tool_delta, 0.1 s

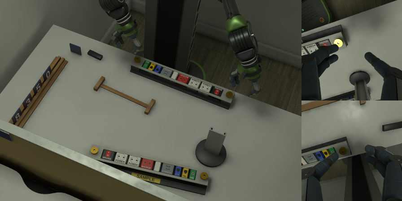R -41 1401 1168, 0 100 0, -82 0 57, 54, tips 0 -36 145, 12 35 146, -12 35 146. L 413 1401 975, 0 100 0, 70 0 -72, 54, tips 0 36 145, 12 -35 147, -12 -36 146. Base. Camera 1543, 3 84 54, 100 -4 0

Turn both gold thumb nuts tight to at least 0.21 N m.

done
